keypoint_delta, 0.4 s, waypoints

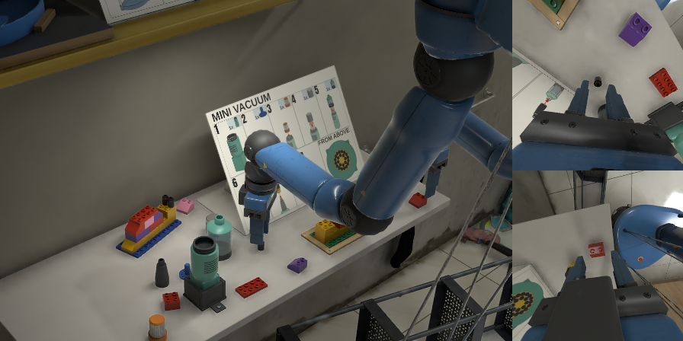R 430 1080 1630, 0 100 0, 65 0 -76, 49. L 38 1089 1439, 0 100 0, -28 0 -96, 33. Base. Camera 1132, 2 54 84, 100 -3 0

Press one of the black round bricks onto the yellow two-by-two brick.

R500500500 L499526500 B500500500
